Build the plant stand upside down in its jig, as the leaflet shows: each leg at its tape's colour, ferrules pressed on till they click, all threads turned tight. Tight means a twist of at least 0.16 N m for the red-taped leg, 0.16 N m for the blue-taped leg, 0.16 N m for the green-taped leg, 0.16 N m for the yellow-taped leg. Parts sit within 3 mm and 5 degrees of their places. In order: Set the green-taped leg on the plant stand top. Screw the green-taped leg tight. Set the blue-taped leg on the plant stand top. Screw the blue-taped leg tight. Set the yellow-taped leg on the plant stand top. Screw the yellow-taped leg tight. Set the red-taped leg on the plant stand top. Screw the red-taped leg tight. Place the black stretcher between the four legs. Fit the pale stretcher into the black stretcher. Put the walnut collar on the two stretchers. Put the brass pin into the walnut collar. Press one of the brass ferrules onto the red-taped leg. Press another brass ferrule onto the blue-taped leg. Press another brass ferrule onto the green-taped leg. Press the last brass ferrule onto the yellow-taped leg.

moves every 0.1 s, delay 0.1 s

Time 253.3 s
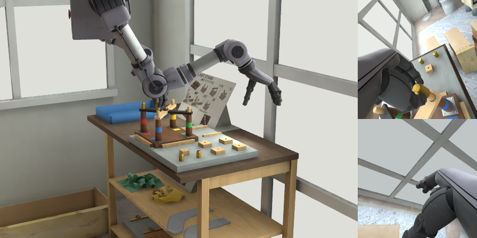C516 R575622742500600500599500516096t515488623i526605624m505606625r484606622l460602603e477604739 L474660888500600500430500572015t515469624i522438625m505440625r488457556l472460551e394564901

L500502501t503473490i499513496m500513494
L501503500m500514493
L501504500i499514495
L500505500r500500499
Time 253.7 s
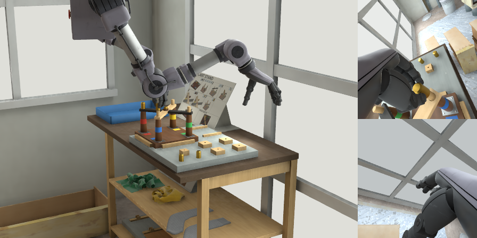C516 R575622743500600500599500516096t515488623i526605624m505606625r484606622l460602603e477604739 L474661889500600500430500572014t514468624i522438625m505440625r488457556l472460551e394566900

L499505500
L500505500
L500506500
L500506500
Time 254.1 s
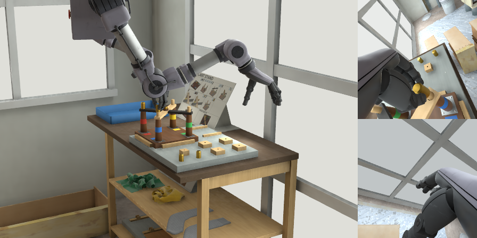C516 R575622743500600500599500516096t515488623i526605624m505606625r484606622l460602603e477604739 L474663889500600500430500572014t514468624i522438625m505440625r488457556l472460551e393569898

L500506500
L500506500
L500505500
L500505500
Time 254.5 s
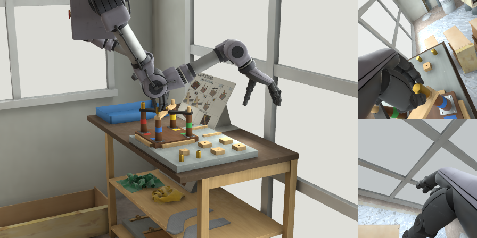C516 R575622743500600500599500516096t515488623i526605624m505606625r484606622l460602603e477604739 L474666889500600500430500572014t514468624i522438625m505440625r488457555l472460551e393573895

L500506500
L500506500
L500506500
L500505500
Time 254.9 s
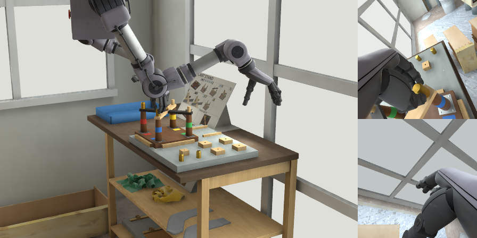C516 R575622742500600500599500516096t515488623i526605624m505606625r484606622l460602603e477604739 L474669889500600500430500572014t514468624i522438625m505440625r488457555l472460551e393576893

L500507500t504469487i499515495m500515493
L499509500t505466484i499517493m500517491
L499510500t505463481i498519492m500518491
L499508500t506462481i499518493
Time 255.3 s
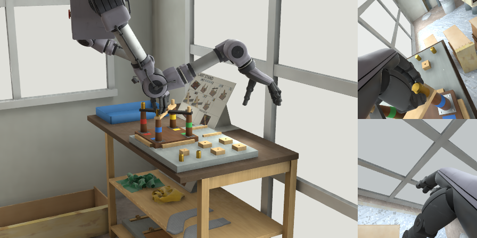C516 R575622743500600500599500516096t515488623i526605624m505606625r484606622l460602603e477603739 L475670889501600500430500572013t514468624i522438625m505442624r488457555l472460551e393578892

L499505500
L498502500
L499500500
hold
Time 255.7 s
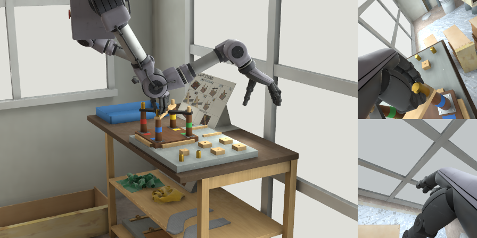C516 R575623743500600500599500516096t515488623i526605624m505606625r484606622l460602603e477604739 L475670889501600500431500572013t514467624i522438625m505441625r488457555l472460551e393578892

hold
L499499499t504471488i499514495m500514493
L499495499t501490497i500505499m500505498
L500487500t500501500i500499500m500499500
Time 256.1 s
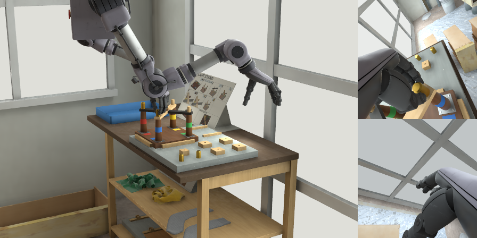C516 R575622743500600500599500516096t515488623i526605624m505606625r484606622l460602603e477604739 L475669889501600500430500572013t514467624i522438625m505441625r488457555l472460551e393577892

L501478499500501500500
L509473492m500500499
L517477483500501501500t500501500i500498500m500498500r500500501l500500501
L527493474500502500500t500505500i501494500m500493500r500501505l500501504
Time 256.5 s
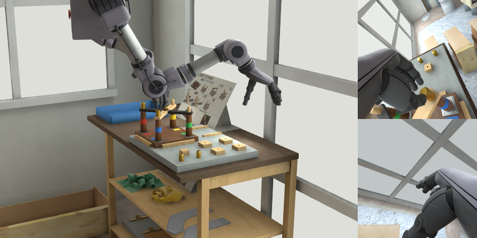C516 R575622743500600500599500516096t515488623i526605624m505606625r484606622l460602603e477603739 L476662888501600500431500572015t514469624i522437625m505440625r488457555l472460551e394569898

L533511469t501508500i501491500m500490500l500501504
L535523466499501500500t501510500i501489500m500489500r500501505l500501505
L533526468500501501500t501509500i501492500m500491500r500501505l500501504
L533528469500502500500r500501505l500501504
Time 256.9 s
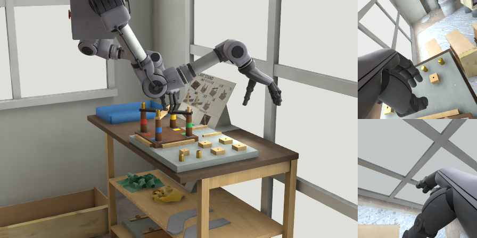C516 R575622742500600500599500516096t515488623i526605624m505606625r484606622l460602603e477604739 L487663877500600500432500574029t515475624i523429625m505432625r488458560l473461555e398590882

L533528469i500500501l500501502
L533528469501501500500i500501500r500501502l500501501
L533528468501502500500i500501500
L532528469
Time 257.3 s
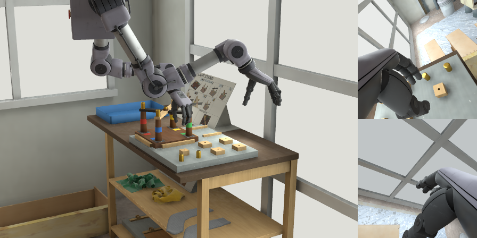C516 R575622743500600500599500516096t515488623i526605624m505606625r484606622l460602603e477604739 L503676862500600499434500575042t515482624i523424626m505425625r489460566l473462559e415608859

L532528470500501500500
L530529471500501500500
L526529474501502500500
L518526482
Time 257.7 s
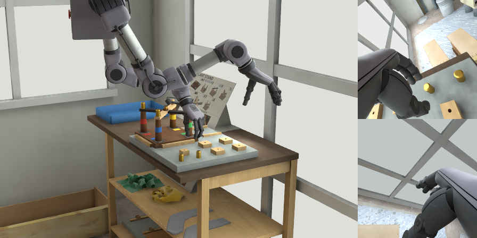C516 R575622742500600500599500516096t515488623i526605624m505606625r484606622l460602603e477604739 L515687851500600499436500577042t515482624i523425625m505425625r489460566l473462559e433612844

L510522490
L503512497
hold
L500500500
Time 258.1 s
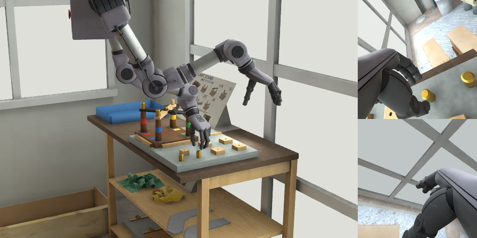C516 R575622743500600500599500516096t515488623i526605624m505606625r484606622l460602603e477604739 L521697844499600500437500578043t515482624i523425625m505425625r489460566l473462559e443611840

hold
L500502500t500499500i500501500m500501500
L501510500t500496500i500505500m500504500
L501518500
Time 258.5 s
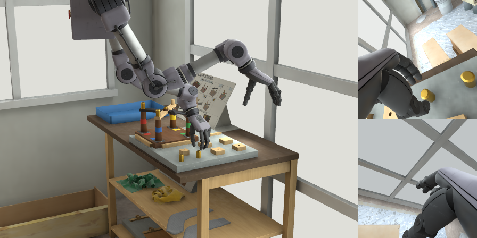C516 R575622743500600500599500516096t515488623i526605624m505606625r484606622l460602603e477604739 L521698844500600500437500578041t515482624i523425625m505425625r489460566l473462559e443611840

L501520500t500496500i500505500m500504500
L500516501t500497500i500504500m500504500
L500509500t500497500i500504500m500504500
Lt500497500i500504500m500504500
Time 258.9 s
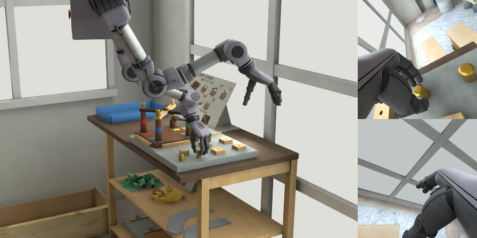C516 R575622742500600500599500516096t515488623i526605624m505606625r484606622l460602603e477604739 L522706844500600500437500578031t515477624i522432625m505431625r489460566l473462559e449610840

Lt500497500i500504500m500504500
L500500500t500497500i500505500m500504500
Lt500497500i500505500m500504500
Lt500497500i500505500m500504500
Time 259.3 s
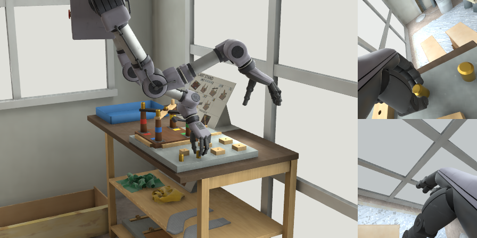C516 R575622743500600500599500516096t515488623i526605624m505606625r484606622l460602603e477604739 L522706844500600500437500578022t516474624i522437625m505436625r489460566l473462559e450609840

Lt499497500i500505500m500504500
Lt499499500i500501500m500504500
Lt500501500m500505500
Lt501496499i500504499m500501499
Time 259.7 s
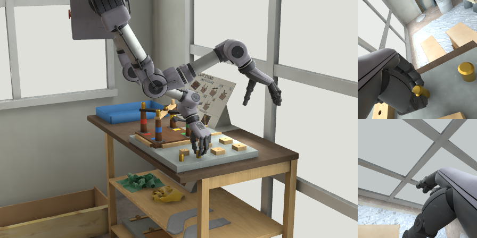C516 R575622742500600500599500516096t515488623i526605624m505606625r484606622l460602603e477604739 L522706844500600500437500578018t515473624i522440626m505440625r489460566l473462559e450609840

Lt501487497i499508498m500503498r500499498l500500499
Lt501484496i499508498m500504498r500500497l500500497
L500499500m500505498r500500497
L500491501t502485496i499509497m500506497r500500497l500500498
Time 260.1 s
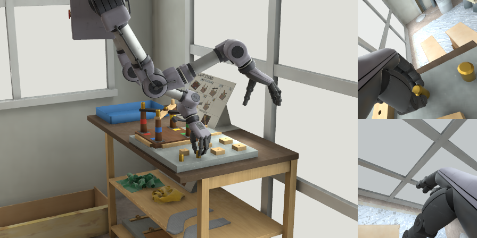C516 R575622743500600500599500516096t515488623i526605624m505606625r484606622l460602603e477604739 L522706844500600500437500578015t515471624i521441626m505440625r489460564l473462557e450609840

L500481504m500507497r500500497l500500498
L498473514t502485496r500500497l500500498
L496469525t502483495i499510496m500507497r500500497l500500498
L495468535t502481494i499511496m500508497r500499497l500499498
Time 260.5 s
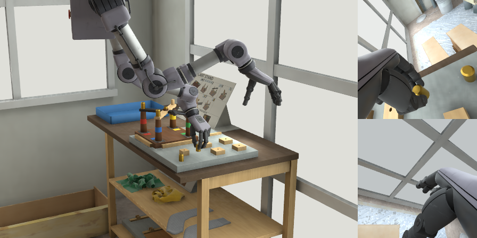C516 R575622742500600500599500516096t515488623i526605624m505606625r484606622l460602603e477604739 L521697848500600500437500578015t515471624i521441626m505441625r489460560l473462555e444611841

L494468541t502480494r500499497l500499498
L494469543i499511496l500499498
L493470544m500508496r500499498
L493471544
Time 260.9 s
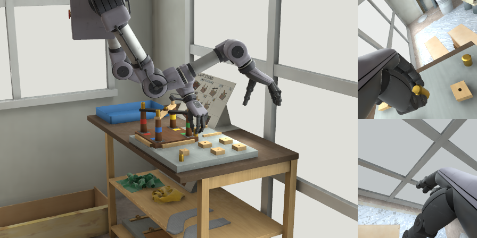C516 R575622743500600500599500516096t515488623i526605624m505606625r484606622l460602603e477604739 L519686862500600501437500578015t515471624i521441626m505441625r488459557l473461552e437609853

L493472545r500498499l500499499
L493472545
L494472543
L494471544
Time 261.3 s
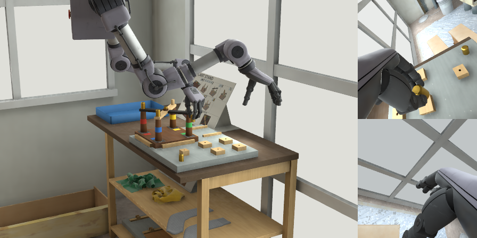C516 R575622742500600500599500516096t515488623i526605624m505606625r484606622l460602603e477604739 L515672883500600500437500578015t515471624i521441626m505441625r488457555l472460551e433603869

L494472544
L494475543
L494480540
L495492530
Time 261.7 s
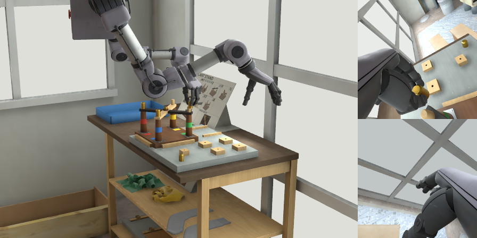C516 R575622743500600500599500516096t515488623i526605624m505606625r484606622l460602603e477604739 L513661902500600500437500578015t515471624i521441626m505441625r488457555l472460551e432594883

L497501520
L498504509
hold
hold
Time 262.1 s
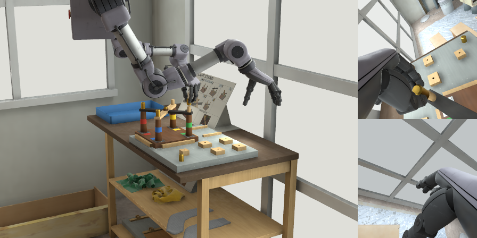C516 R575622742500600500599500516096t515488623i526605624m505606625r484606622l460602603e477604739 L512660909500600500437500578015t515471624i521441626m505441625r488457555l472460551e435590886

hold
Lt503476492i499514495m500510496
L500501498t505464484i498520491m500516492r500501501
L500503497t505462482i498521490m500517491
L499504497t505461481i498523490m500519490
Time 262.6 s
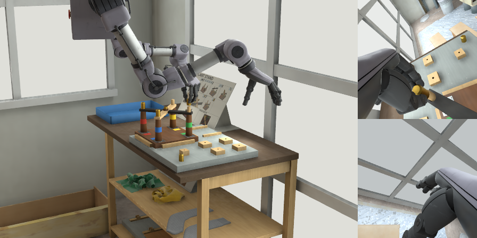C516 R575622743500600500599500516096t515488623i526605624m505606625r484606622l460602603e477604739 L511660909500600500437500578014t515470624i521441626m505441625r488457555l472460551e435591886

L499504499l500499500
L500504500r500499499
L501505500
L501506500
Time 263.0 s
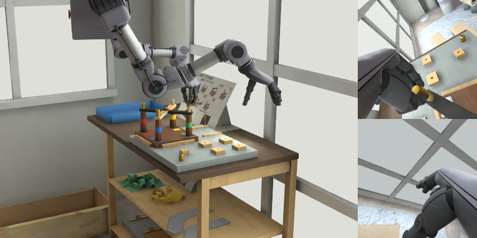C516 R575622743500600500599500516096t515488623i526605624m505606625r484606622l460602603e477604739 L511662908500600500437500578013t514469624i521442626m505441625r488457556l472460551e435591886

L500506500
L500505500
L500505500
L500506501
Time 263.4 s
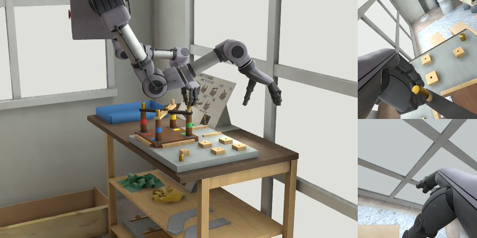C516 R575622743500600500599500516096t515488623i526605624m505606625r484606622l460602603e477604739 L511665908500600500437500578013t514469624i521442626m505441625r488457555l472459551e436592885

L500506501
L500506500
L500506500
L500505500
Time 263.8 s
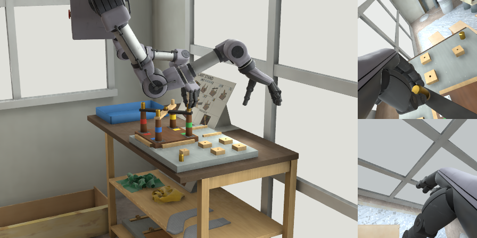C516 R575622742500600500599500516096t515488623i526605624m505606625r484606622l460602603e477604739 L511667908500600500437500578013t514469624i521442626m505441625r488457555l472459551e438592884

L500505500
L500506501t507462482
L500507500
L499509500
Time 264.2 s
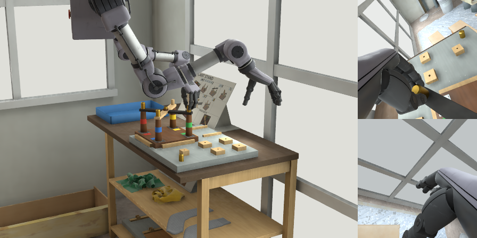C516 R575622743500600500599500516096t515488623i526605624m505606625r484606622l460602603e477603739 L511669908500600500437500578013t515469624i521442626m505441625r488457555l472459551e439592883

L499511500
Lt504461481i498522490
L500500499500500500500
L499499500
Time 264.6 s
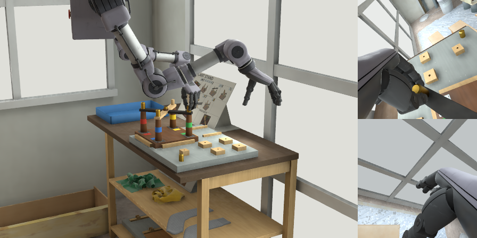C516 R575623743500600500599500516096t515488623i526605624m505606625r484606622l460602603e477603739 L512669908500600500437500578013t516470624i521442626m505442624r488457555l472459551e440593883

hold
L500501500
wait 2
L499500500t503468487i499518493m500515493
L499497500t501487497i499507498m500506498
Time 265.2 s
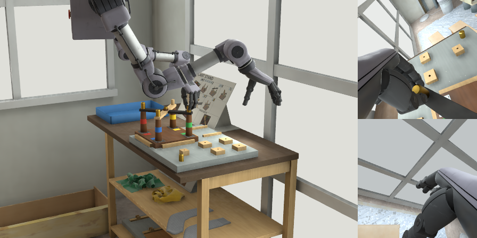C516 R575622743500600500599500516096t515488623i526605624m505606625r484606622l460602603e477604739 L512669908500600500437500578013t516470624i521442626m505441625r488457555l472459551e440593883

L500489500t500501500i500499500m500500499
L500480497m500500499
L498482482t500500499m500500499
L495495465i500498500m500498501r500501501l500500501
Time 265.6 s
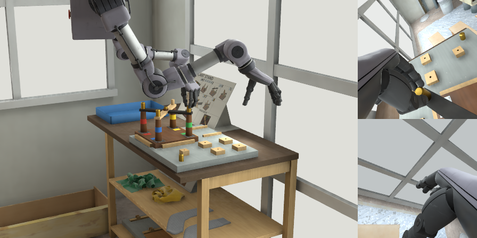C516 R575622742500600500599500516096t515488623i526605624m505606625r484606622l460602603e477604739 L512665908500600500437500578016t516472625i521441626m505440625r488457555l472459551e436592884

L493510451t500503500i501493500m500494501r500502505l500501504
L493517449t500506501i501490500m500491501l501503505
L493521449t500509501i501489500m500489500r500501505l501502506
L493523449t499509500i501490500m500490500r500501505
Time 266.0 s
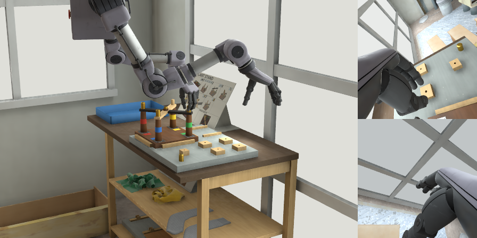C516 R575622743500600500599500516096t515488623i526605624m505606625r484606622l460602603e477604739 L509667890500600500437500578024t516474624i522435626m505435625r488459559l473461555e425598879

L493524449t499505500r500501505l500500503
L494523450
L494523450m500499500
L493523448r500500501
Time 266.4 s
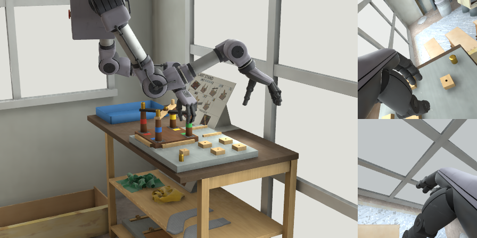C516 R575622742500600500599500516096t515488623i526605624m505606625r484606622l460602603e477603739 L507675871500600500437500578041t515482625i523425626m505425625r489460565l473462559e421607863

L493523450
L494524451
L494525453
L495525458
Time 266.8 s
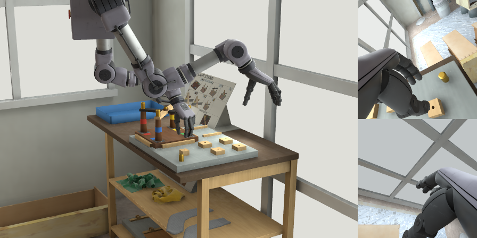C516 R575622743500600500599500516096t515488623i526605624m505606625r484606622l460602603e477604739 L504686847500600500437500578042t515482625i523425626m505425625r489460566l473462559e419613844

L496525470
L498521484
L499512494
hold
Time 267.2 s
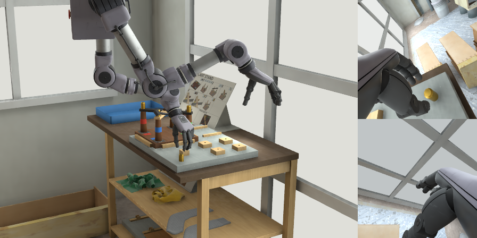C516 R575622742500600500599500516096t515488623i526605624m505606625r484606622l460602603e477604739 L502697834500600500437500578042t515482625i523425626m505425625r489460566l473462559e420614832

L500501500
hold
hold
L500509500t500497500i500503500m500502500
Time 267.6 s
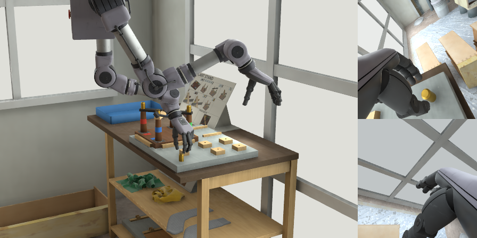C516 R575622743500600500599500516096t515488623i526605624m505606625r484606622l460602603e477604739 L502698833500600500437500578042t515482625i523425626m505425625r489460566l473462559e421614832

L500518500t500494500i499506500m500505500
L501519500t500494500i499506500m500505500
L501515500t500494500i499507500m500505500
L500510500t500495500i499507500m500505500
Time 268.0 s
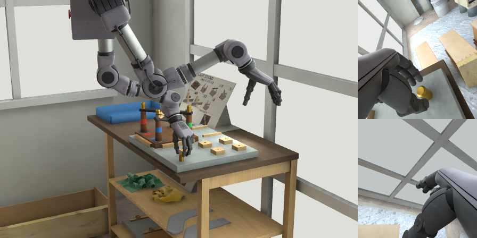C516 R575622742500600500599500516096t515488623i526605624m505606625r484606622l460602603e477604739 L502704833500600500437500578032t515477625i523430626m505429625r489460566l473462559e424614832

Lt500495500i499507500m500505500
Lt500495500i499507500m500505500
Lt500495500i499507500m500505500
Lt500500499i500502499m500505500
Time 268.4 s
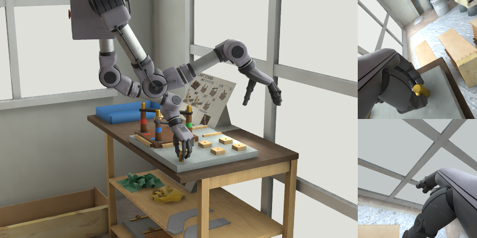C516 R575622743500600500599500516096t515488623i526605624m505606625r484606622l460602603e477604739 L502706833500600500437500578020t515471625i522438626m505435625r489460566l473462559e426614832

Lm500505500
Lm500506500
Lm500503500
Lt501491498i500505499m500502498r500500499
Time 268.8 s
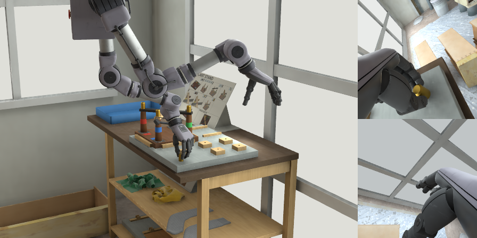C516 R575622743500600500599500516096t515488623i526605624m505606625r484606622l460602603e477604739 L502706833500600500437500578018t514473624i522439626m505440626r489460566l473462559e426614832

Lt502484496i499508498m500504497r500500497l500500497
Lt501484496m500505497
Li499508497m500506497r500500497
L500498500i499509497m500507497r500500497l500500498
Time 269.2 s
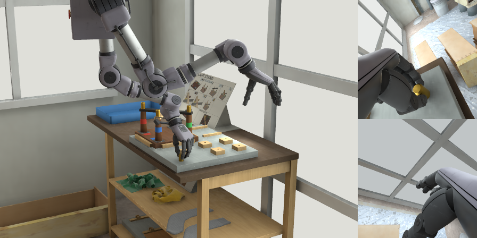C516 R575622743500600500599500516096t515488623i526605624m505606625r484606622l460602603e477604739 L502706833500600500437500578015t515470624i522440626m505441625r489460564l473462557e426614832

L500489500500498500500t502485496l500500498
L500478501500496500500r500500497l500500498
L499466505500494500500l500499498
L499458512500493500500t502483495i499510497m500507497r500499497l500499498
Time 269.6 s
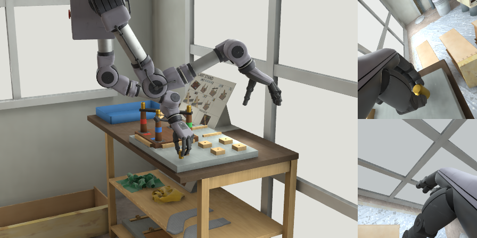C516 R575622742500600500599500516096t515488623i526605624m505606625r484606622l460602603e477604739 L502701834500600500435500576015t514470624i522440625m505441625r489460560l473462555e422614832

L498457523500492500500t503481494i499511496m500508496l500499498
L497462533500491500500r500499498l500499498
L496470543500491500500r500499498
L496477548500491500500t503480494l500499499
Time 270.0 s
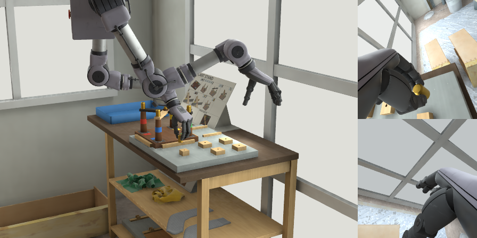C516 R575622742500600500599500516096t515488623i526605624m505606625r484606622l460602603e477604739 L501686840500600500428500569014t514470624i522440625m505442625r488459557l473461552e412613838

L496483551500491500500
L496485551500491500500
L495487552500491500500
L495487552500491500500
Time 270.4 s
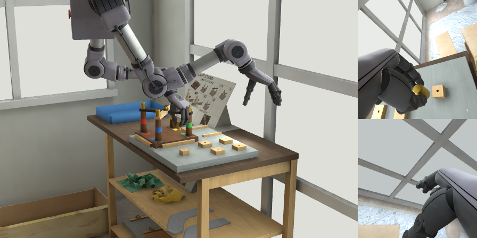C516 R575622742500600500599500516096t515488623i526605624m505606625r484606622l460602603e477604739 L499676863500600500418500557014t514470624i522440625m505442625r488458556l472460551e406607858

L495487551500491500500
L495487552500491500500
L495487552500491500500
L495486553500491500500
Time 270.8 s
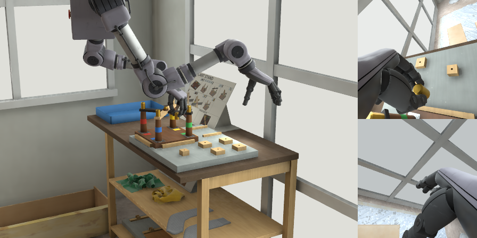C516 R575622743500600500599500516096t515488623i526605624m505606625r484606622l460602603e477604739 L497670885500600500411500546014t514470624i522440625m505442625r488458556l472460551e403596877

L496486552500491500500
L495487551500491500500
L495487551501491499500
L495487551501491500500
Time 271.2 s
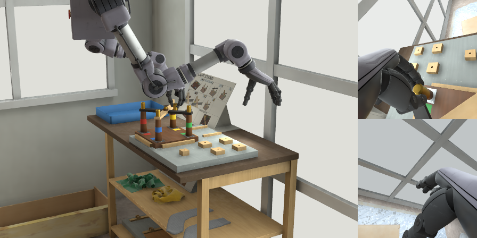C516 R575622742500600500599500516096t515488623i526605624m505606625r484606622l460602603e477604739 L495665908500600500406500534014t514470624i522440625m505442625r488458556l472460551e404584891

L495487551500491500500
L496487552500491500500
L496490550501492500500
L496494547501492500500
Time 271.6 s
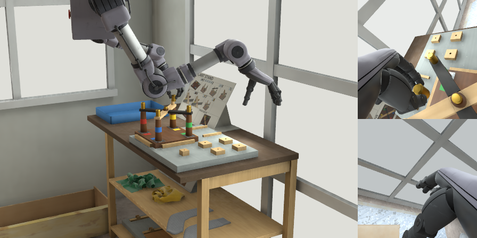C516 R575622743500600500599500516096t515488623i526605624m505606625r484606622l460602603e477604739 L493659930500600500402500521014t515470624i522440625m505442625r488458556l472460551e408575899

L497502536500493500500t502481494i499512496m500507498r500499500
L498508524500495500500
L499508510
hold
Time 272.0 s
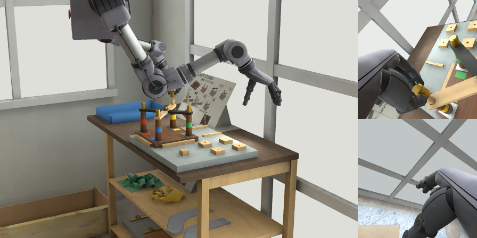C516 R575622743500600500599500516096t515488623i526605624m505606625r484606622l460602603e477604739 L491658945500600500401500512014t514470624i522440626m505441625r488457556l472460551e415576899

hold
hold
Lt504477492i499514495m500510495
L501502500t505465484i498520491m500516491
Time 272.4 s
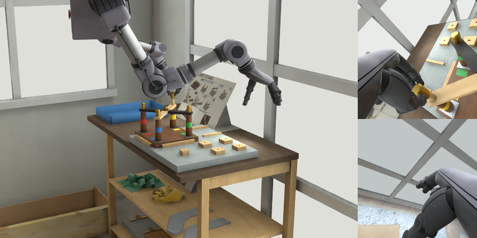C516 R575622743500600500599500516096t515488623i526605624m505606625r484606622l460602603e477604739 L491660946500600500401500511014t514470624i522440626m505441626r488457556l472460551e416576899

L501504499t506463482i498522490m500517491
L501504499t506461482i498523490m500518491
L500503500
L500504501
